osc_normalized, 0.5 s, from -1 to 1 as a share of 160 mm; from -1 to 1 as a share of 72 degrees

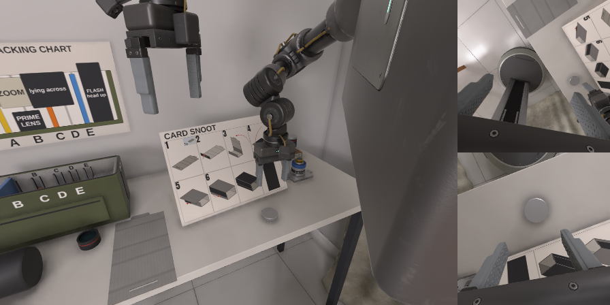R 270 -321 131, 0 1 -100, 75 66 1, 74. L 384 -50 425, 0 0 -100, 0 -100 0, 110. Base. Camera 160 239 492, 37 -82 -43, -91 -40 -3

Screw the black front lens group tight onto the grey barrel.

[0.455, 0.544, -0.037, -0.006, 0.001, 0.681, -0.41, 0.000, 0.000, 0.000, 0.000, 0.000, 0.000, -1.00, 0.000, 0.000, 0.000]
